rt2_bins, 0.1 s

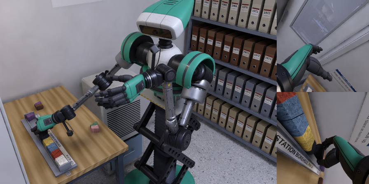R 586 -355 64, 3 -71 -70, 99 -6 11, 41, tips 15 18 124, 24 74 125, 7 73 125, -10 42 56, -22 42 51. L 492 173 519, 61 -78 -12, -78 -62 8, 96, tips 15 12 123, 21 -106 124, 4 -106 125, -13 -107 122, -28 -104 102. Base. Camera 878 802 924, -56 -66 -51, -76 65 -1

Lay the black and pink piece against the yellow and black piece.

0 128 128 123 128 128 128 185 128 128 128 128 128 128 128 128 128 128 128 128 128 128 128 128 128 128 128 128 128 0 128 128 128 128 128 128 128 128 128 128 128 128 128 128 128 128 128 128
